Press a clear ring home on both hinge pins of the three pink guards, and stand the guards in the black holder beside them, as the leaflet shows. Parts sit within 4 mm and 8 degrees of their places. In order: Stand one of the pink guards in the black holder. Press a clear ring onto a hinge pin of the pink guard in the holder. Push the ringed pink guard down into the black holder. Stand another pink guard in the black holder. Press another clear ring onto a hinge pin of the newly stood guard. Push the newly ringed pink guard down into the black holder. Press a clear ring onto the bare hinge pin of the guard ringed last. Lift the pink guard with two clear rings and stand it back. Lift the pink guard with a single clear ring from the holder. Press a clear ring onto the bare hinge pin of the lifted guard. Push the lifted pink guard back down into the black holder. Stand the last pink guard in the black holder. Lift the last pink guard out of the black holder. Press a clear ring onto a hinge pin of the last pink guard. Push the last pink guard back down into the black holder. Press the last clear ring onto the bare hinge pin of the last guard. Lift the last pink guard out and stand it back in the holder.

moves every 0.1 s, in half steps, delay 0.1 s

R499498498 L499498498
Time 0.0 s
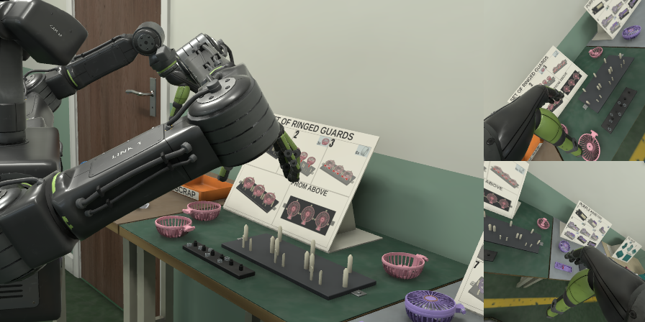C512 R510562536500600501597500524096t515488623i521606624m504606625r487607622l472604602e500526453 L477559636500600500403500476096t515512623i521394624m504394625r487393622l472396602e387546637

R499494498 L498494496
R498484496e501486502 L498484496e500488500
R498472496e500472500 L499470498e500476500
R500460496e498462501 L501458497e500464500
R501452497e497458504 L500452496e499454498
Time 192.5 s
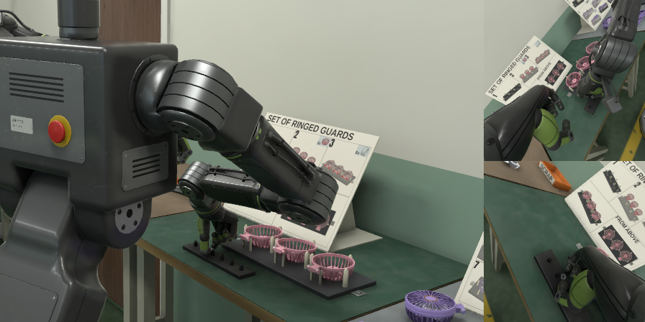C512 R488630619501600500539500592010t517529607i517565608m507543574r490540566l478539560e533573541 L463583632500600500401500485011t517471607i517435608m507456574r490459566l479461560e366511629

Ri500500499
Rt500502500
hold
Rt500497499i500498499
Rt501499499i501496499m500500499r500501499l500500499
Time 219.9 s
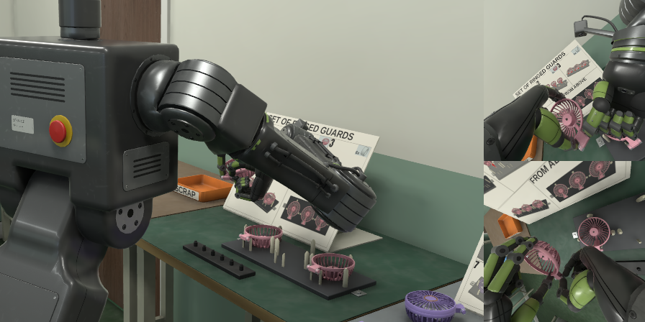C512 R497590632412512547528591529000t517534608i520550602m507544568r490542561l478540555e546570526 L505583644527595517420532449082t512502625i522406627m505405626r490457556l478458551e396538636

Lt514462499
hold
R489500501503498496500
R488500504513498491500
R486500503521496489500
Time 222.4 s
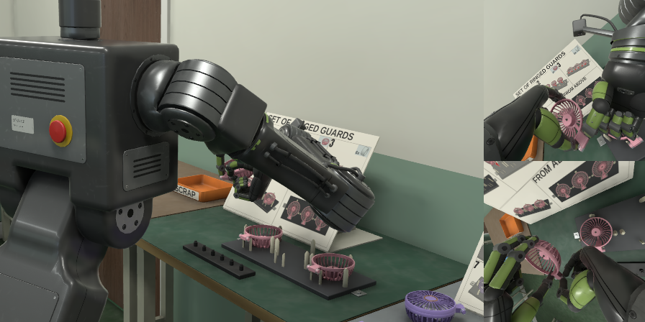C512 R496590633413513547529591531000t517534607i520550601m507544568r490542561l478540555e546571527 L504583645526595518420532450082t511503624i521407627m505406626r490457556l478458551e395538636

hold
R486500503
R486500503502498499500
R484500504514496492500e498502501
R484500504521494489500 Lt521461498
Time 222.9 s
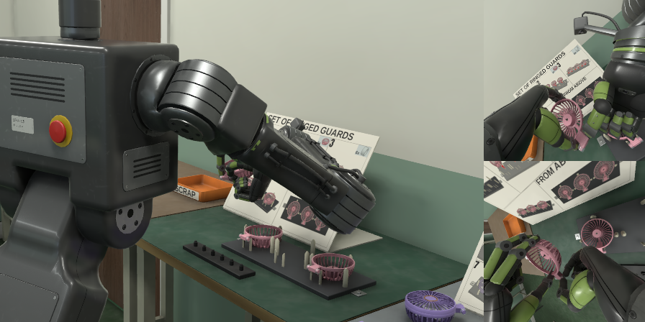C512 R496590633413513547531589534000t517534607i520550601m507544568r490542561l478540555e546571526 L504583645526595518420532450082t512503625i521407627m505406626r490457556l478458551e395538636

R484500504505498497500
R483498502484502509500
R481498503474502514500
R482498505474502514500
R484498504491498505500
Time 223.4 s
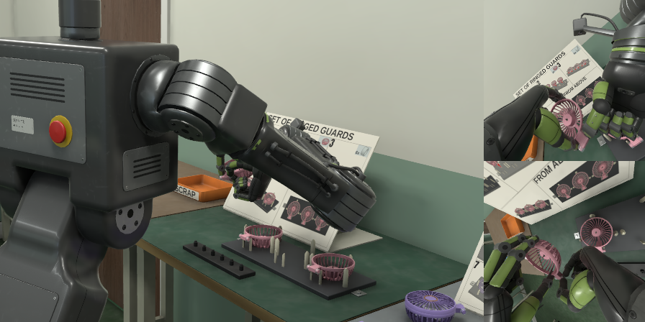C512 R496590633413513547528592528000t517534607i520550601m507544568r490542561l478540555e546570527 L504583645526595518420532450082t512503625i521407627m505406626r490457556l478458551e395538636

R484498504512496493500
R485498501514496492500
R485500501
R484500504502498499500
Lt522461498i498511501
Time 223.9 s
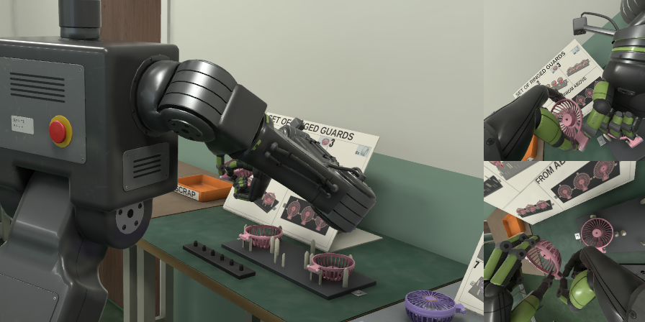C512 R496590633413513547530590532000t517534607i520550601m507544568r490542561l478540555e546570527 L504583645526595518420532450082t512503625i521407627m505406626r490457556l478458551e395538636

hold
R488498499
R492498498
R495498498
R496498497
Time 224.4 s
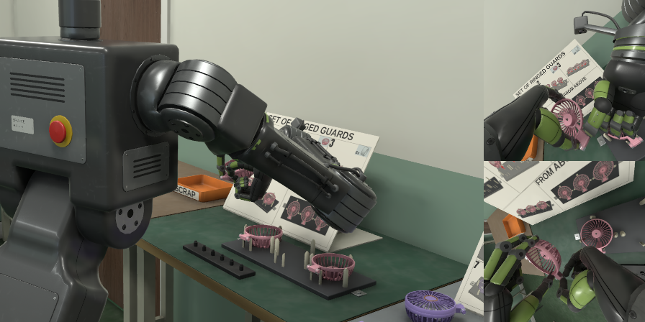C512 R497590633413513547530590532000t517534607i520550601m507544568r490542561l478540555e546570526 L504583645526595518420532450082t514503625i520407626m504406626r490457556l478458551e395538636

R496498497t502506497i499503506
R496498497
R496498500 Lt514462498i500512501m500517499
R494498501
R494498501 Lt511462498
